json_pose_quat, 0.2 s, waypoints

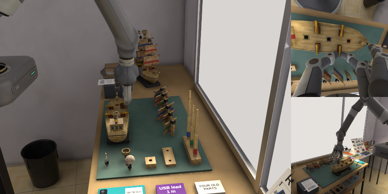R 467 258 133, -9 14 -99, -18 97 16, 2, tips 0 -14 175, 30 95 176, 0 11 177, -30 94 176. Base. Camera 598 -830 668, -4 90 -43, 100 3 -3
{"arm": {"position": [0.467, 0.258, 0.133], "rotation": [0.036, 0.093, -0.992, -0.075], "gripper": 0.002, "thumb": [0.000, -0.014, 0.175], "index": [0.030, 0.095, 0.176], "middle": [0.000, 0.011, 0.177], "ring": [-0.030, 0.094, 0.176]}, "base": [0.000, 0.000, 0.000]}

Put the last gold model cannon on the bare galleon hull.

{"arm": {"position": [0.468, 0.258, 0.132], "gripper": 0.000, "thumb": [0.000, -0.004, 0.171], "index": [0.030, 0.094, 0.176], "middle": [0.000, -0.004, 0.171]}}
